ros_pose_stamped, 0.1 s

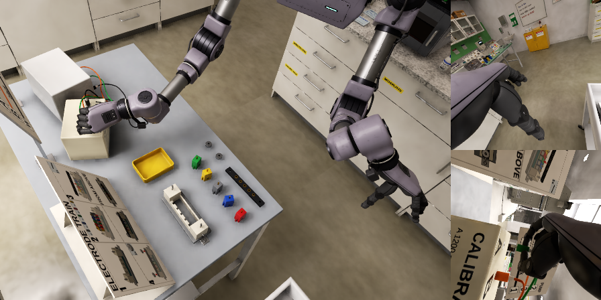R 632 -475 174, 12 -91 -39, 98 5 17, 3, tips 17 32 108, 22 55 110, 5 45 64, -12 43 57, -28 40 52. L 513 424 324, 21 20 -96, 22 -96 -15, 96, tips 15 12 123, 26 -105 124, 5 -106 125, -16 -106 122, -40 -102 103. Base. Camera 1057 148 1012, -56 -18 -81, -47 87 13
right_pose: {position: {x: 0.6316, y: -0.4748, z: 0.1738}, orientation: {x: 0.607, y: 0.573, z: -0.323, w: 0.446}}
right_gripper: {position: 0.0027}
right_thumb: {thumb_x: 0.0166, thumb_y: 0.0322, thumb_z: 0.1082}
right_index: {index_x: 0.0216, index_y: 0.0551, index_z: 0.1099}
right_middle: {middle_x: 0.0050, middle_y: 0.0448, middle_z: 0.0637}
right_ring: {ring_x: -0.0118, ring_y: 0.0429, ring_z: 0.0568}
right_little: {little_x: -0.0277, little_y: 0.0399, little_z: 0.0515}
left_pose: {position: {x: 0.5127, y: 0.4236, z: 0.3240}, orientation: {x: -0.984, y: -0.100, z: -0.116, w: 0.090}}
left_gripper: {position: 0.0960}
left_thumb: {thumb_x: 0.0150, thumb_y: 0.0120, thumb_z: 0.1231}
left_index: {index_x: 0.0259, index_y: -0.1054, index_z: 0.1244}
left_middle: {middle_x: 0.0050, middle_y: -0.1062, middle_z: 0.1253}
left_ring: {ring_x: -0.0161, ring_y: -0.1064, ring_z: 0.1217}
left_little: {little_x: -0.0397, little_y: -0.1020, little_z: 0.1032}
base: {forward: 0.0000, left: 0.0000, turn_left: 0.000}

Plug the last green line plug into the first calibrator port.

right_pose: {position: {x: 0.6310, y: -0.4758, z: 0.1723}, orientation: {x: 0.606, y: 0.562, z: -0.328, w: 0.458}}
right_gripper: {position: 0.0000}
right_thumb: {thumb_x: 0.0180, thumb_y: 0.0377, thumb_z: 0.1061}
right_index: {index_x: 0.0215, index_y: 0.0497, index_z: 0.1067}
right_middle: {middle_x: 0.0050, middle_y: 0.0444, middle_z: 0.0633}
right_ring: {ring_x: -0.0118, ring_y: 0.0428, ring_z: 0.0570}
right_little: {little_x: -0.0277, little_y: 0.0399, little_z: 0.0516}
left_pose: {position: {x: 0.5127, y: 0.4236, z: 0.3239}, orientation: {x: -0.984, y: -0.100, z: -0.116, w: 0.090}}
